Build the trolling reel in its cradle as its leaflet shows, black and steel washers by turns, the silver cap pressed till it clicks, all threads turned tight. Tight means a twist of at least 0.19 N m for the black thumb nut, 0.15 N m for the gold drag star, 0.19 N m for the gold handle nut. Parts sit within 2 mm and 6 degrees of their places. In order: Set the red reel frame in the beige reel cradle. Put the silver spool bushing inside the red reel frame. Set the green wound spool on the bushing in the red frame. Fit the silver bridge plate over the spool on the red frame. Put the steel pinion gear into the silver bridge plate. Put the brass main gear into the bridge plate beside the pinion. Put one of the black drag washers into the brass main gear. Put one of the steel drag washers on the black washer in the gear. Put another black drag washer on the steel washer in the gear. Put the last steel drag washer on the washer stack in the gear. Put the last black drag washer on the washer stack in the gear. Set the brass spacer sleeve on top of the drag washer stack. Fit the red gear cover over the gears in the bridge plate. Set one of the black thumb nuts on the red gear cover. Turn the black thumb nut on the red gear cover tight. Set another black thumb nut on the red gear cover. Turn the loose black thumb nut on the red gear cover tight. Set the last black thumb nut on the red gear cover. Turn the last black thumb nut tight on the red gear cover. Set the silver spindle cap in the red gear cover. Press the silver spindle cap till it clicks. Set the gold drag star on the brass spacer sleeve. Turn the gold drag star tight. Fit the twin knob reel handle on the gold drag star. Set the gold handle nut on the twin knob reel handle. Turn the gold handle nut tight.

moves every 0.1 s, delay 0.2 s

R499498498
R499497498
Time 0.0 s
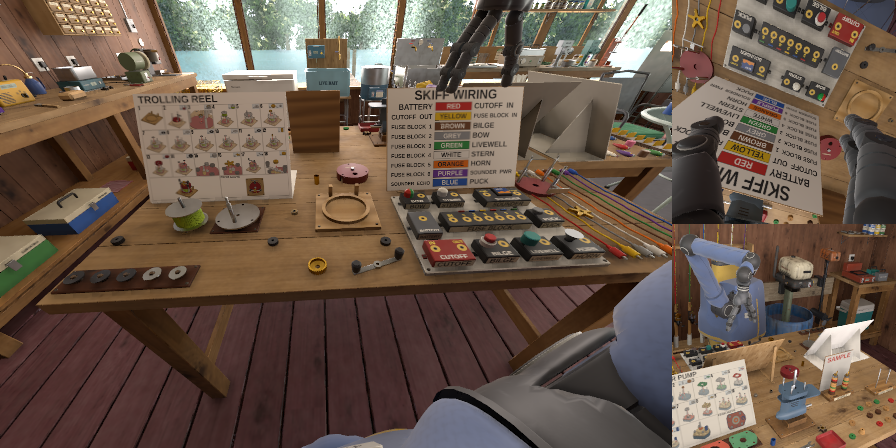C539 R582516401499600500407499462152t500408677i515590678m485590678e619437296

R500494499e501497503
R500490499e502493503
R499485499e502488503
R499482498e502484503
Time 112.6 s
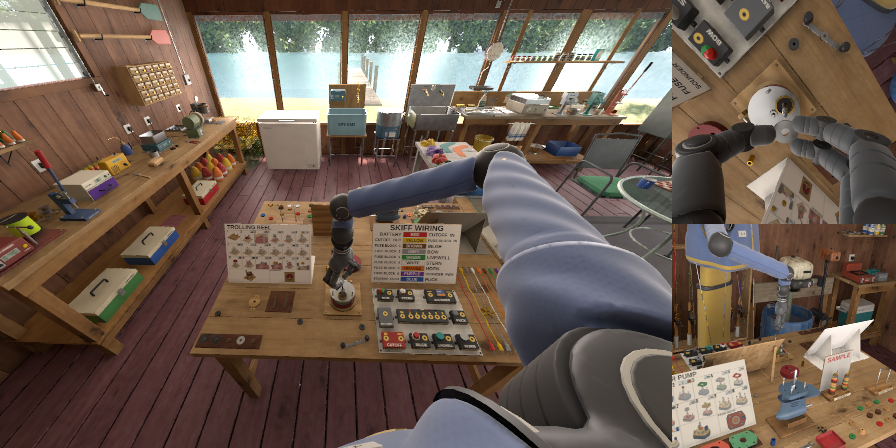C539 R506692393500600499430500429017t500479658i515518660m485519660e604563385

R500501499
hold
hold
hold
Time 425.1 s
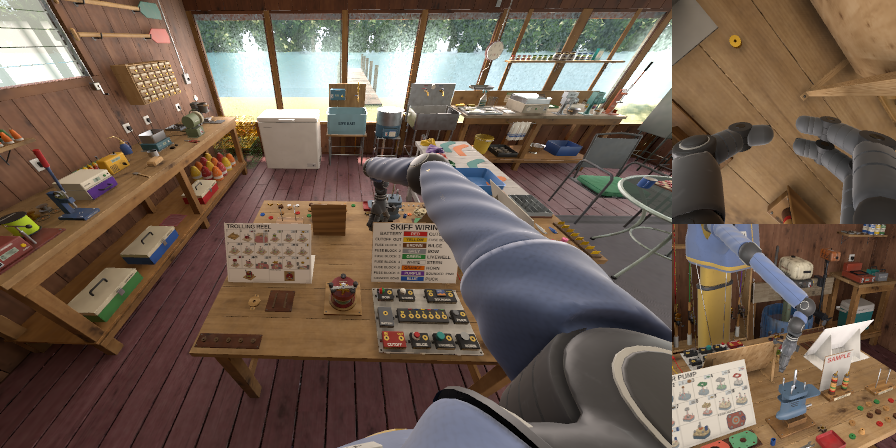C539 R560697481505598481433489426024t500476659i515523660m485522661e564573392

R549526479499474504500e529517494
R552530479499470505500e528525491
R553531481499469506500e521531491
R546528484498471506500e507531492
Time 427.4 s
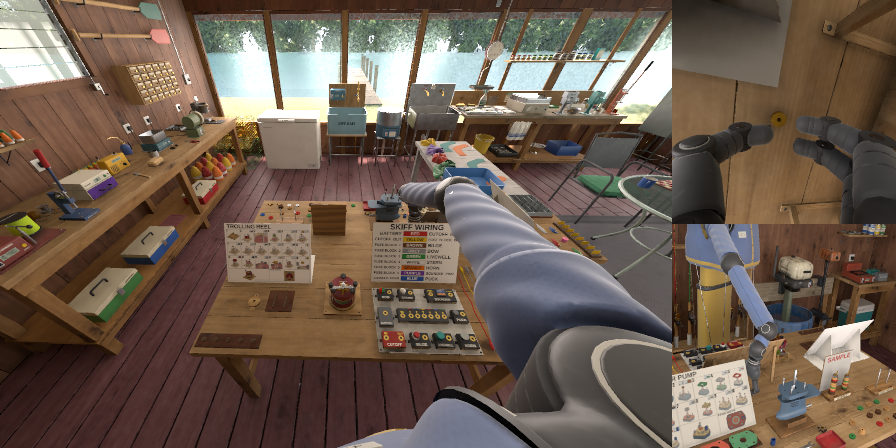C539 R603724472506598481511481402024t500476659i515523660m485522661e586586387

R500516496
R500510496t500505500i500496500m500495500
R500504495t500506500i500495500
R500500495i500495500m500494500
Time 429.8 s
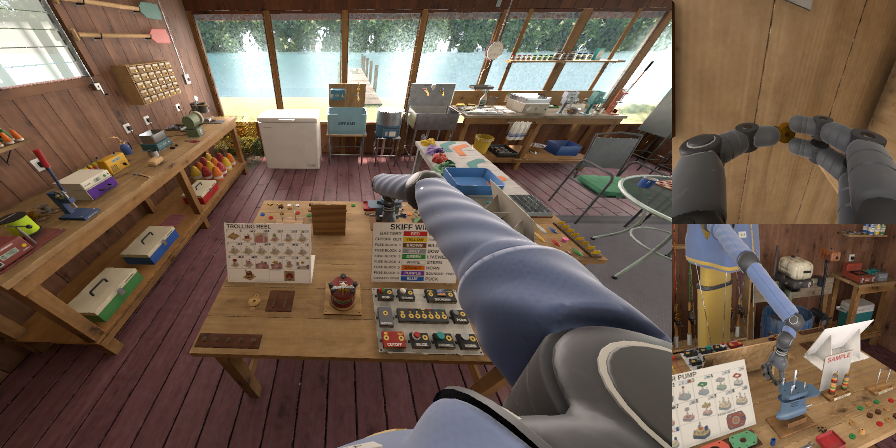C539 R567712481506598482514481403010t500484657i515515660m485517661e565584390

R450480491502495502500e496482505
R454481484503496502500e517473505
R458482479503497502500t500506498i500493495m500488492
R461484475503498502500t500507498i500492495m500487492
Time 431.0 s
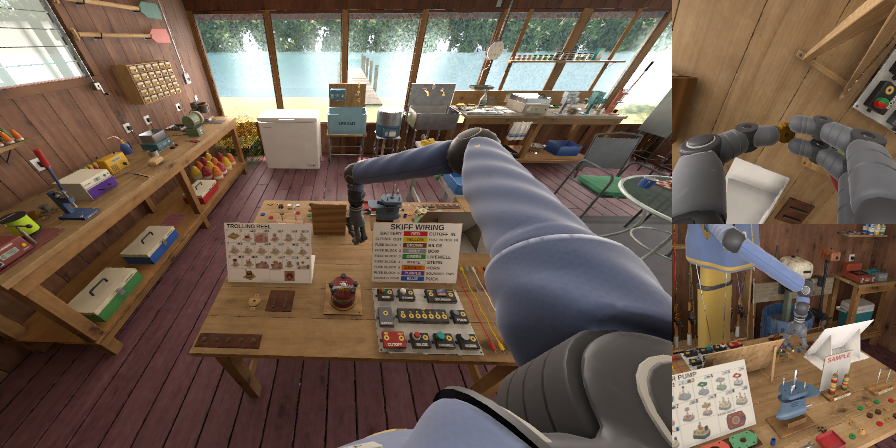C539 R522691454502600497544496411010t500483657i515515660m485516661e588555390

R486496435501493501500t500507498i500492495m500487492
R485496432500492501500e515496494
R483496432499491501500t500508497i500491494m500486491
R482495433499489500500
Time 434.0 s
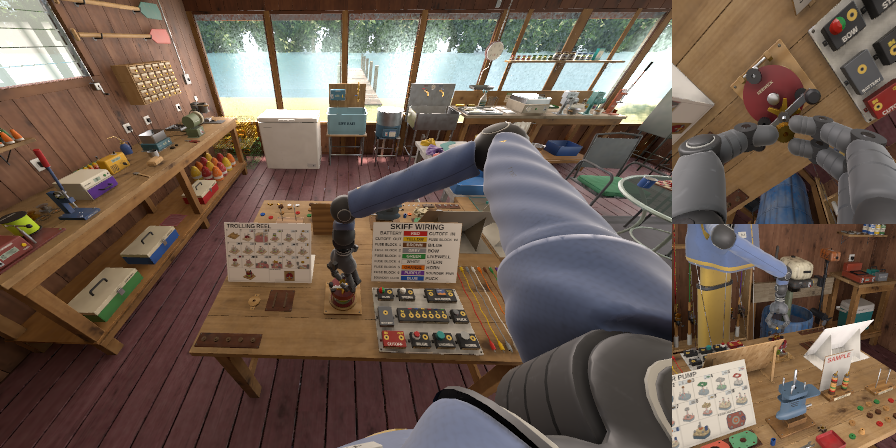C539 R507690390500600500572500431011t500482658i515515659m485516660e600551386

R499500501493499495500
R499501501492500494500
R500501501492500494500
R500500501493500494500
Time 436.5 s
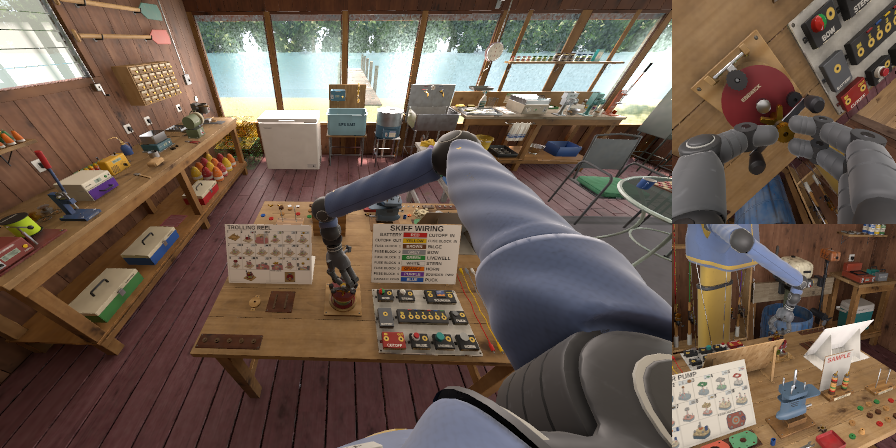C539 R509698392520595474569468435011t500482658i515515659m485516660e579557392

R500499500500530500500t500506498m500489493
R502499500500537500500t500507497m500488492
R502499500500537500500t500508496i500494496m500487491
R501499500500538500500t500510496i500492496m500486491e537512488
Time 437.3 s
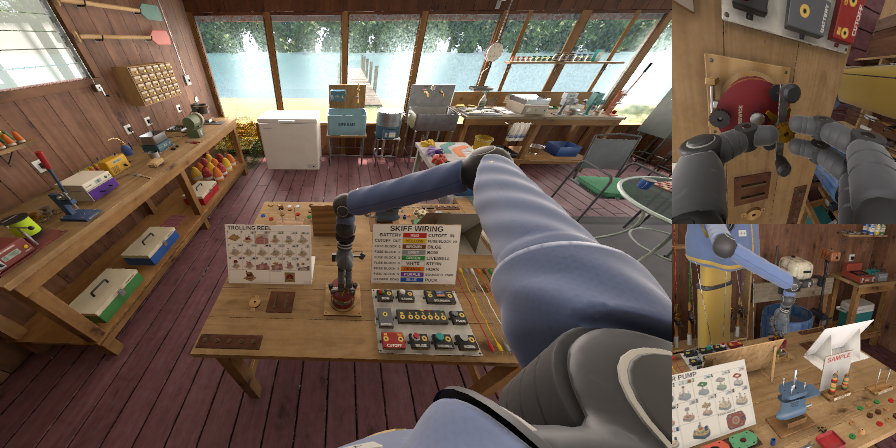C539 R508699392496594468500467405011t500483658i515515659m485517660e599565387

R499498499504486500500t500496500i500503500m500503500
R496498499508472499500t500496500i500503500e478488510
R498498498512470498500t500498500i500502500m500502500e480485509
R499496497514470499500i500502500
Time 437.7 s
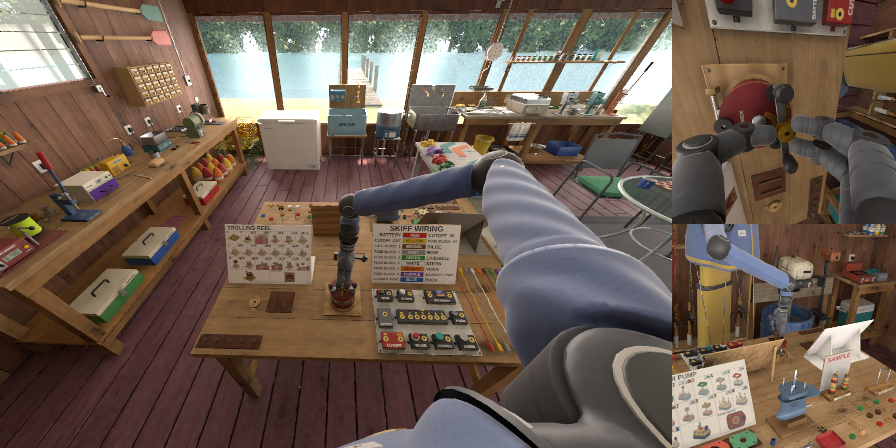C539 R508699392494596472495472404017t500479658i515518660m485519661e604567384

R500496497514470501500i500502500
R500498497513470502500
R500498498511470503500t500505500i500496500m500495499
R499498499507471503500m500494499e503493499
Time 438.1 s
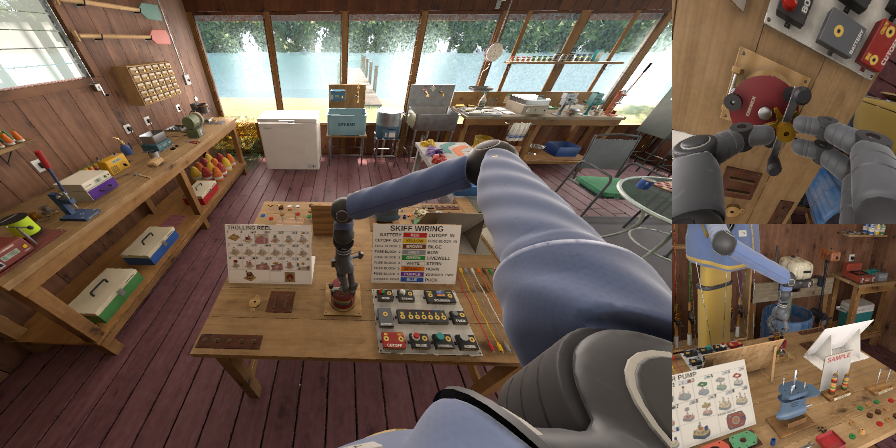C539 R509698392502599490537490408020t500478658i515520660m485521661e600561386

R499498499504473502500t500505500i500495500
R498498498502482500500t500503498i500499498m500496497
R499499499t500508495i500495496m500491494
Rt500512492i500491495m500487492
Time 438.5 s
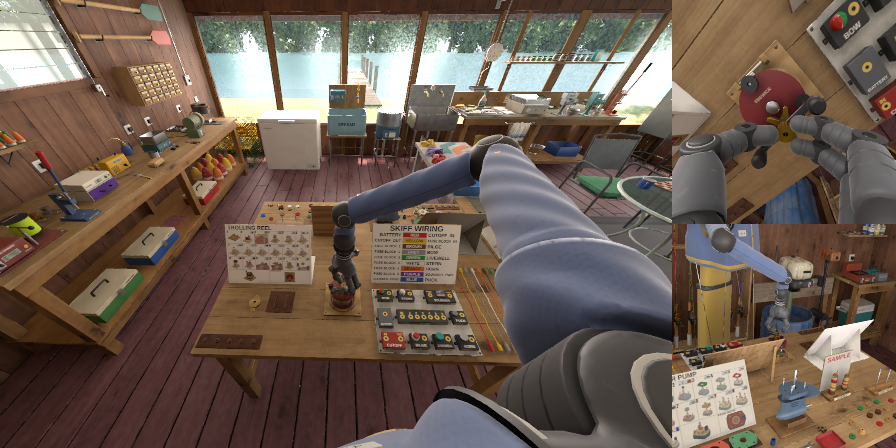C539 R508698393500600500571500429013t500482658i515516660m485519661e600558387

Rt500509495i500493497m500489495
R500499499500504500500t500511493i500492496m500487493
R500499499500520500500t500510494i500493496m500488494
R500499499500538500500t500509495i500494497m500489494e505509498
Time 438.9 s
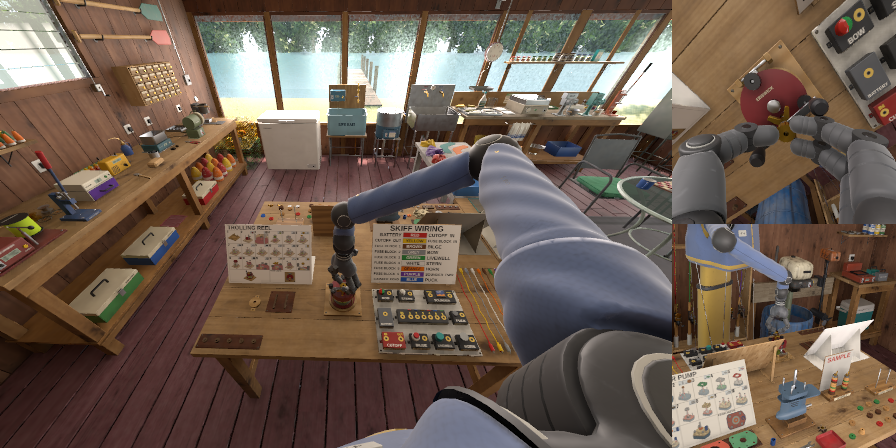C539 R508698392501600500572499431012t500483658i515515659m485519660e600558387

R500499499500548500500
R500499499501550500500t500508495
R500499499501550500500e506510497
R500499499500549500500t500509495i500493497m500489495
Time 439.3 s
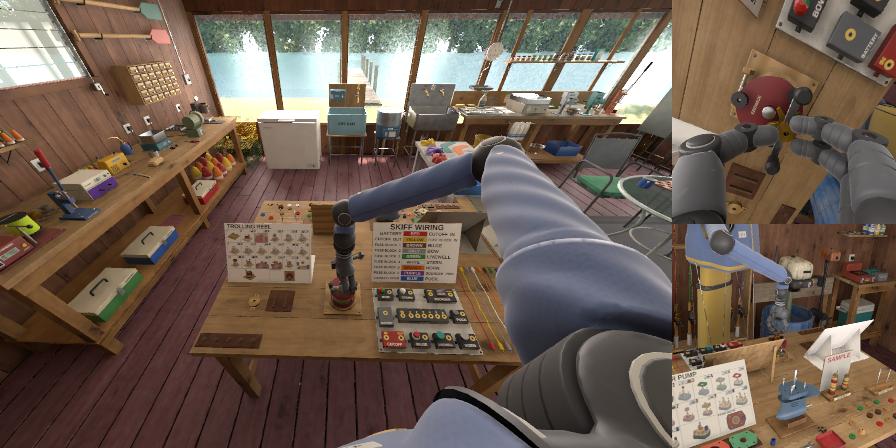C539 R508696393501600500526499404012t500483658i515516659m485519660e602559386

R499499499500549500500t500504498i500497499m500495498
R500499498500549500500t500499500i500501500m500501500e506509497
R499499499500525500500t500498500i500502500m500502500
R498499500500487500500t500496500i500504500m500503500
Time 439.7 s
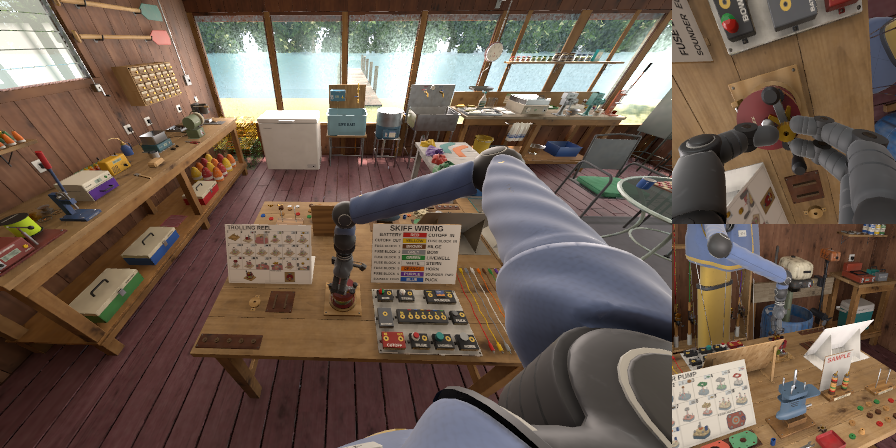C539 R508698392501600500457500410012t500483658i515516659m485519660e604565385

R498499500500460500500i500503500
R498498499500451500500m500501500e497491502
R499498498500450500500
R499498498500450500500t500499500
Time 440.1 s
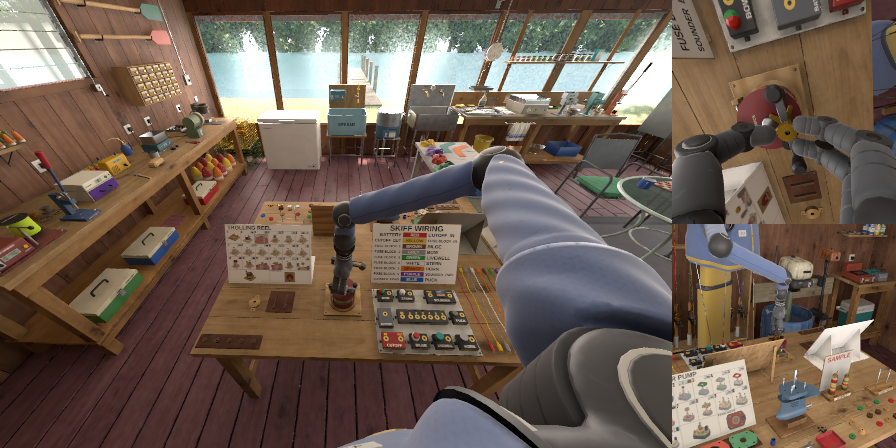C539 R508698393500600500477500403019t500479658i515519659m485522661e604564385

R499499498500450500500t500505501i500497501m500494499e496492502
R499498498500449500500t500505501
R499498499500464500500i500496501m500495500
R499499499500502500500t500501499i500499500m500498499e500501500
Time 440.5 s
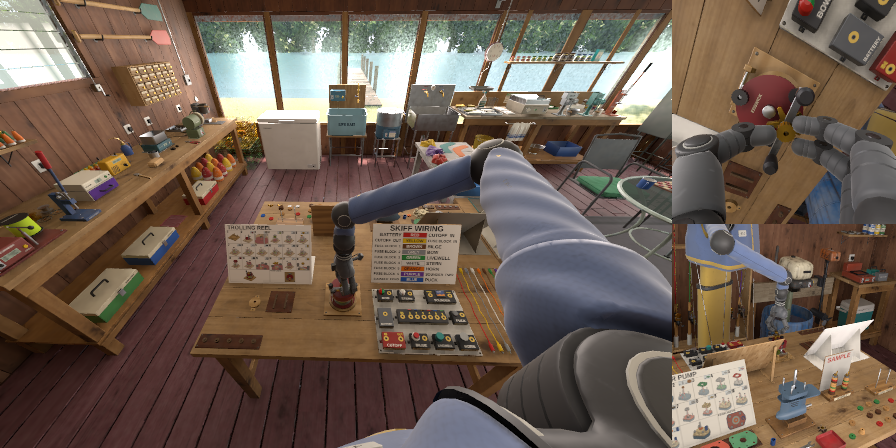C539 R508698392501600500547499412015t500481658i515518659m485519660e601560386

R500499499500536500500t500501498i500500499m500497498e504508498
R501499499501550500500t500503498i500498499m500495497
R501499499501551500500t500504499i500497499e506510497
R501500499500550500500t500504498m500494497
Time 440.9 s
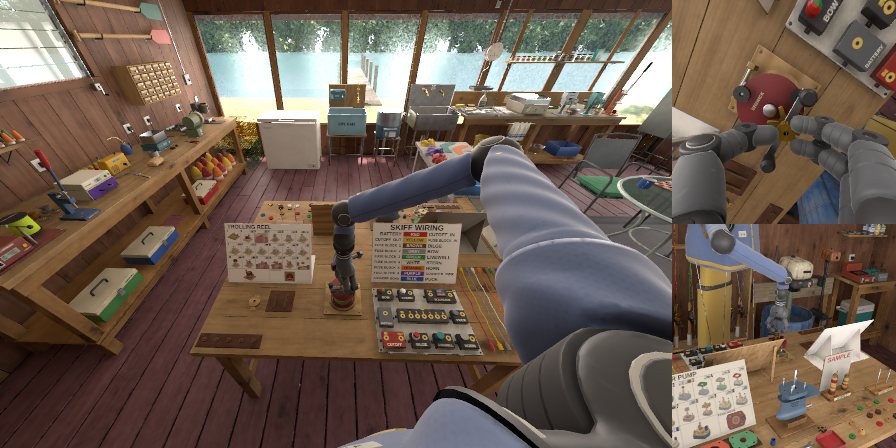C539 R508697392501600500537499407013t500482658i515517659m485519661e601559386

R500499499500550500500t500503499i500498499m500495498
R500500499500549500500t500501499i500499499m500499499e506510497
R500499499500543500500t500499500i500501500m500501500
R499499499500510500500t500497500i500503500m500502500
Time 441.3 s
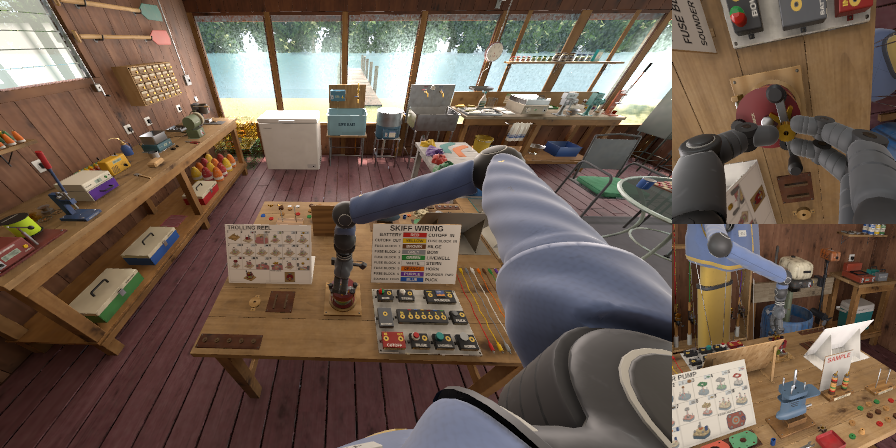C539 R508698392500600500466500406013t500482658i515516660m485519660e604564385

R498499499500474500500t500496500i500503500m500503500
R498499499500454500500i500503500m500502500e494491503
R498499499500450500500t500498500
R499498498500450500500
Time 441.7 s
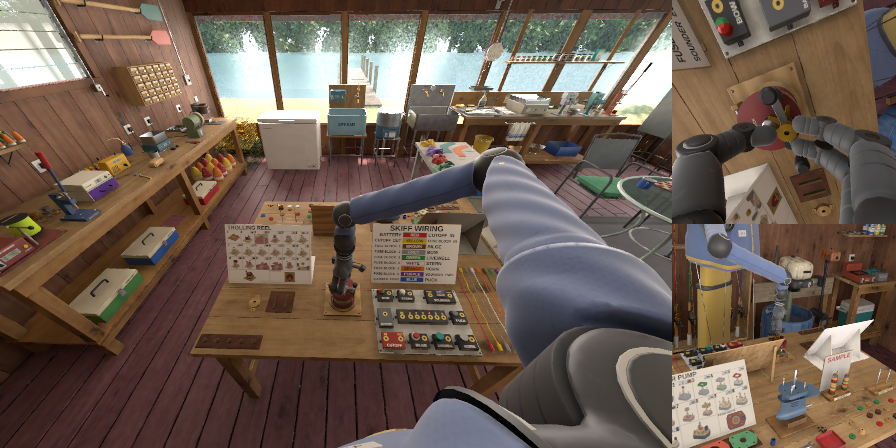C539 R508698392500600500467500406018t500479658i515519659m485521660e604565385

R499497498500451500500t500502501i500499501m500498500
R499498498500450500500t500505501i500496501m500495500e495491502
R499499499500451500500i500495500
R499499499501478500500t500499500i500499500m500499500
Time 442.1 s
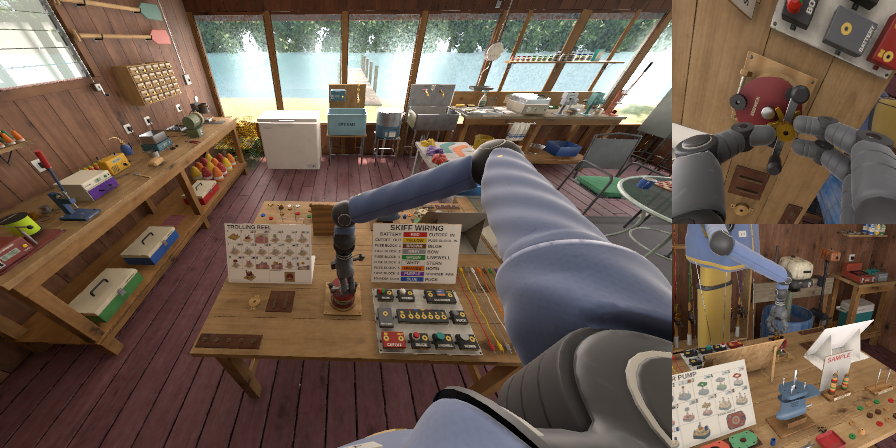C539 R508697392500600499537499407018t500479658i515520660m485521660e602560386

R500500498501518500500t500501498i500499498m500498498e502504499
R501499499500544500500i500500499
R501498499500550500500t500503499i500498499m500497499
R500498499500550500500
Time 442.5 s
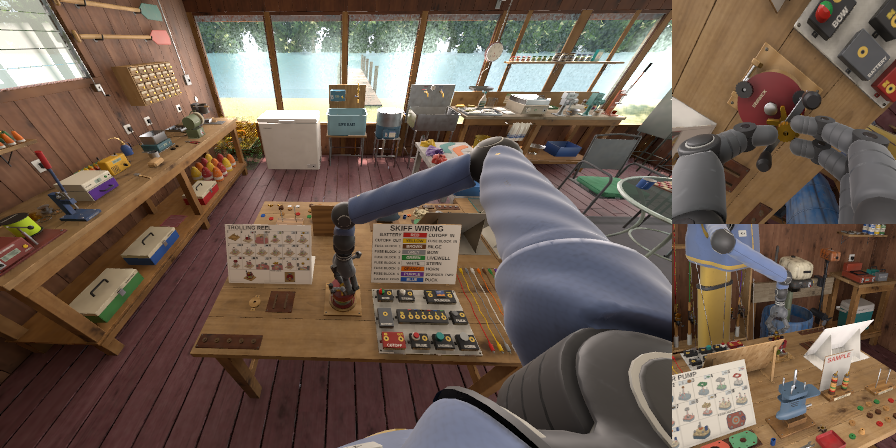C539 R508698392501600500547500412013t500482658i515516659m485518660e601559386

R500499499500550500500t500503499i500498499m500495498e506510497
R500499499500549500500t500501500i500499500m500497499
R499499499500549500500t500499500i500501500m500500499
R499499499500532500500t500498500i500502500m500502500
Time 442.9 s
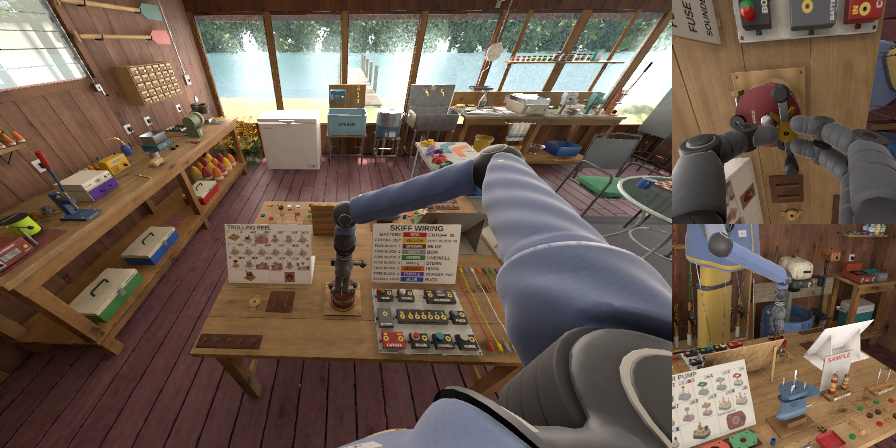C539 R508698392500600500477500403013t500482658i515516659m485519661e604564385

R499499500500494500500t500497500i500503500m500503500e497498501
R498499500500464500500
R497498499500451500500t500498500i500502500m500501500
R498498498500450500500e496492502
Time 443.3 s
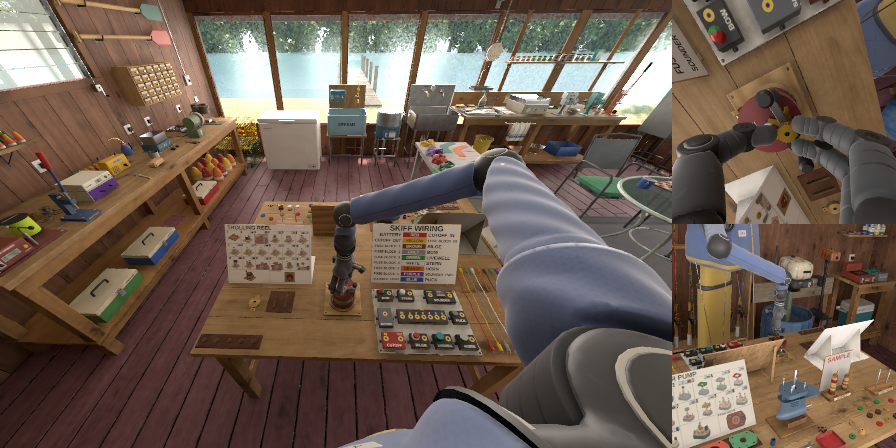C539 R508698393500600499457500410017t500480658i515518659m485521661e604566384

R499498498501450500500t500499500i500501500
R499498498501451500500t500504501i500496501m500494500e496490502
R499499498500450500500t500505501
R499498499500453500500
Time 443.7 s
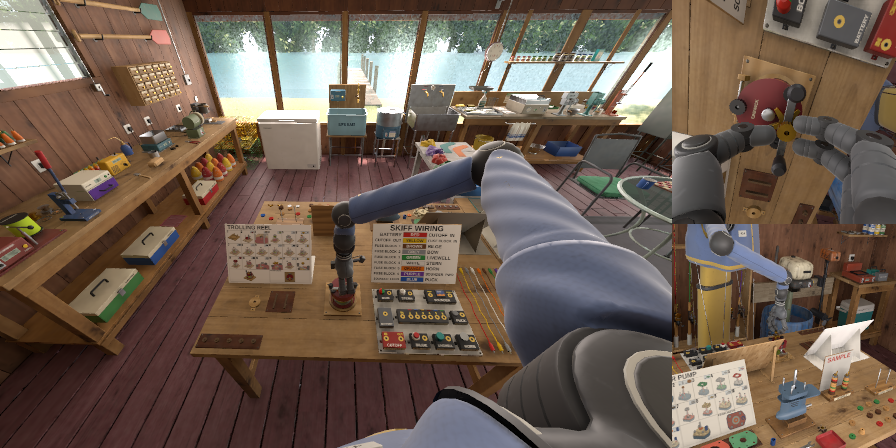C539 R508698392500600500527500404019t500479658i515520659m485521661e602561386

R499499499500471500500t500502498i500499499m500498498e498496501
Rm500497497
Rt500504498i500496498m500495497
hold
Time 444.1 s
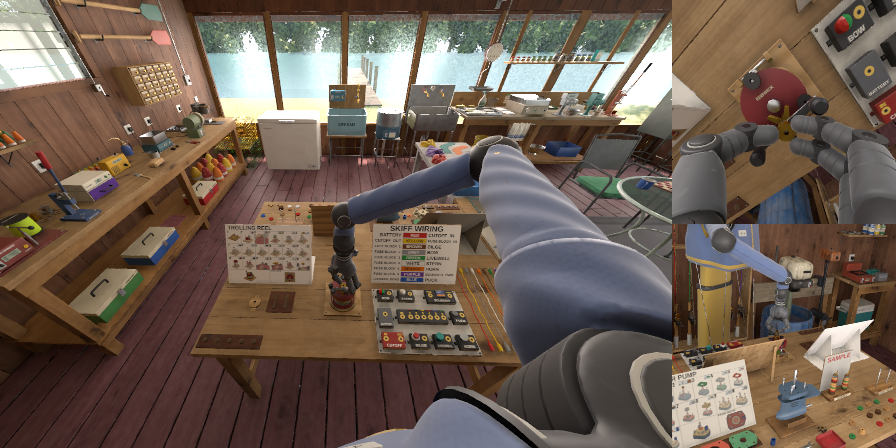C539 R508698392500600500572500431013t500482658i515517660m485518661e600558387

R500498499500505500500
R500499499500522500500t500505498i500495498m500494497
R500499499500539500500e505507498
R501499498500548500500t500506497i500494497m500493497
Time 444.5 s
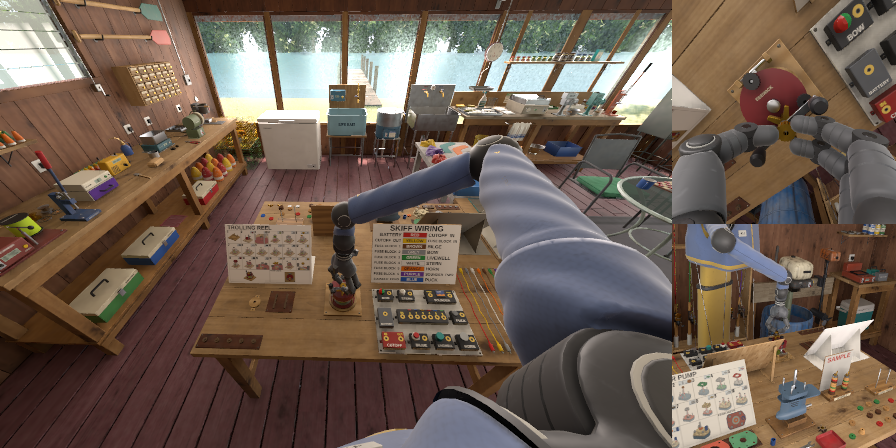C539 R508698392500600500568500427013t500482658i515517660m485518661e600558386

R500499498500550500500
R500499498500550499500t500507497
R500499498500550499500t500506497e504510498
R500499498500549500500t500503499i500498499m500497499
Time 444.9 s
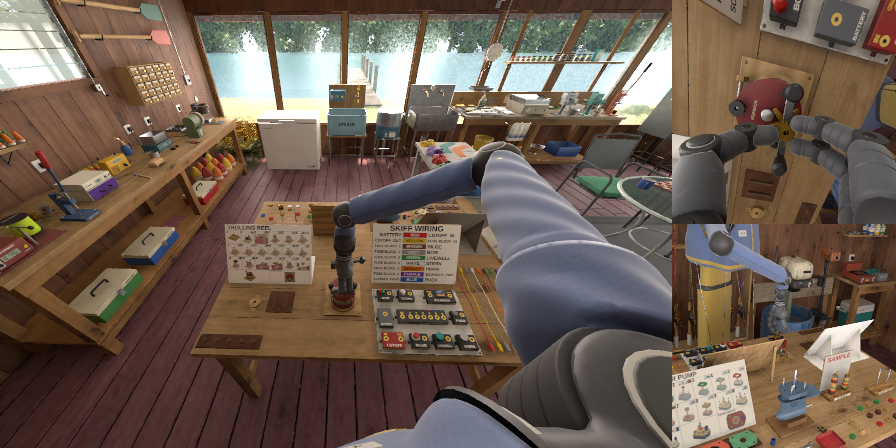C539 R508698392500600500507500400013t500482658i515517660m485518661e603562385

R500499498501548500500t500499500i500501500m500501500
R500499499500521500500t500498500i500502500m500502500e501504499
R499499499500483500500t500496500i500504500m500504500
R498499499500457500500
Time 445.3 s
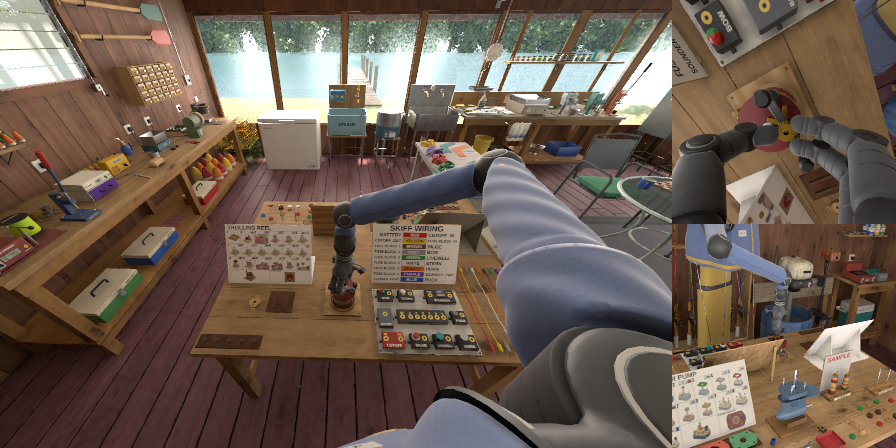C539 R508698392500600500443500418013t500482658i515517660m485518661e605566384

R498499498500451500500e496492502
R499498499500450500500t500499500
R499497499500451500500m500500499
R499499498500450500500t500505500i500494499m500494499e496492502
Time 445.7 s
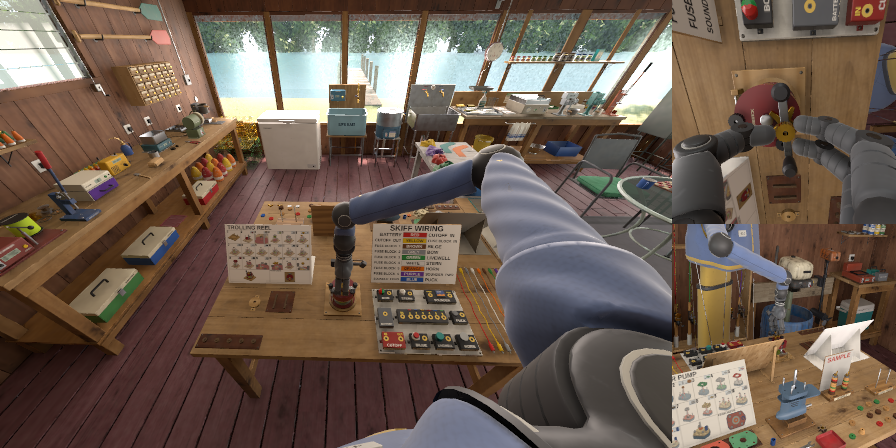C539 R508698392500600500497500400020t500478658i515521660m485522661e603564385

R499499498500449500500
R499498499500468500500m500495500
R499498498500507500500t500501499i500499499m500499499e502502499
R500499498501538500500t500501498
